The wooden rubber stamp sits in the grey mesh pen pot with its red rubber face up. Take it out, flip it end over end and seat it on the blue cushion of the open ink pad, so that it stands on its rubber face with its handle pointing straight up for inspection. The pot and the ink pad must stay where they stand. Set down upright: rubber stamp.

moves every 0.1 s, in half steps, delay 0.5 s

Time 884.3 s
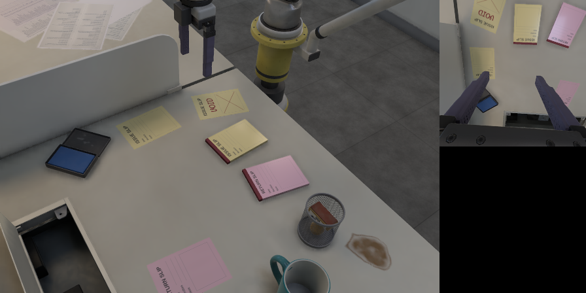C548 R492634428500600500556500417080e529553488

hold
R507502494500496500500
R515508488498490501500
R529516476499482502500
R542520464497474505500
R548524456497468503500
R550526454497466503460
R552526453495464503460
R554526455495464503465
R554528455495466503500
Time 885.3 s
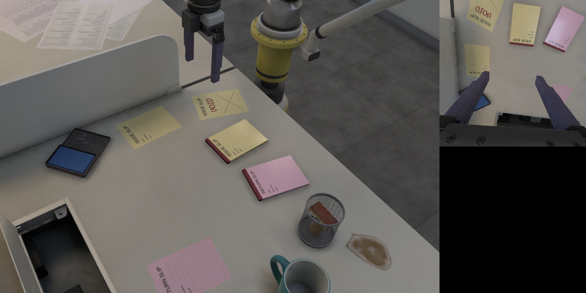C548 R498637423498600499567500426080e532553486

R554528453494466502500
R554526453494464502500
R552526455494464502500
R552526455494466502500
R554526453494466500500
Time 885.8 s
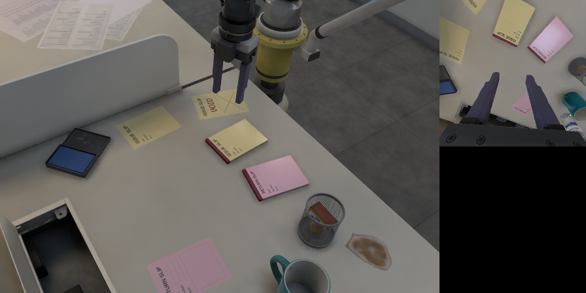C548 R514645409496600493589501455040e537556479

R554526453496466499500
R554528455494466500500
R554526455494464500500
R554526453494464500500
R554526453494466500500
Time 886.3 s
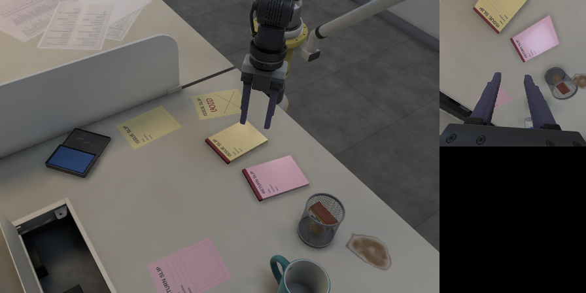C548 R529653396498599487599500487040e542561471

R554526455494466500500
R554526455495466497500
R552526453495466497500
R552526455493466498500
R551524458495466497500
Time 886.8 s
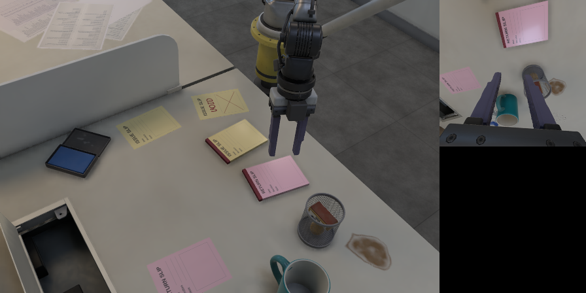C548 R543659384503598483598500518040e547568462

R542520464495472497500
R529514476498482499500
R517508485498490499500
hold
hold
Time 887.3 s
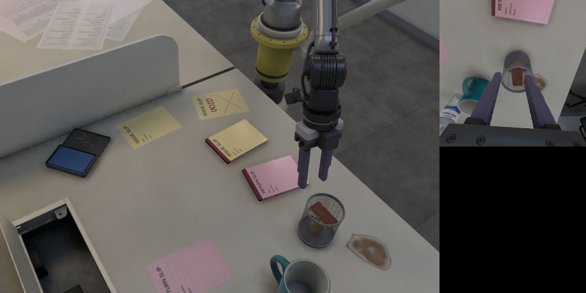C548 R559667371512597481586500551040e552579452

hold
hold
R499516496
R500532494
R502540493
R502538493
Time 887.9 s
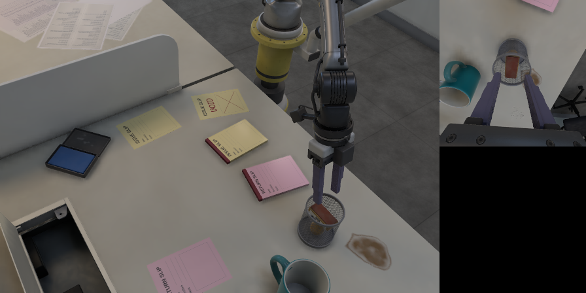C548 R562669368514597480582500557040e553583449

R504538493
R504536493
R505532495
R505526495
R503516497
hold
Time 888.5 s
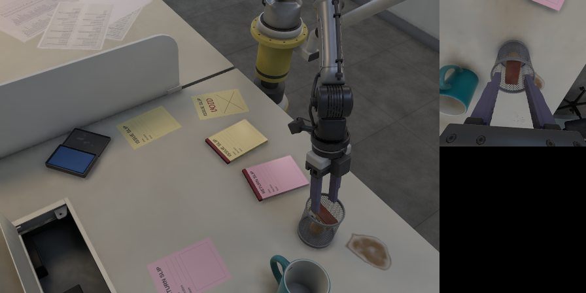C548 R562677366514597480582500557040e553589446

hold
R498500501500500500461
hold
hold
hold
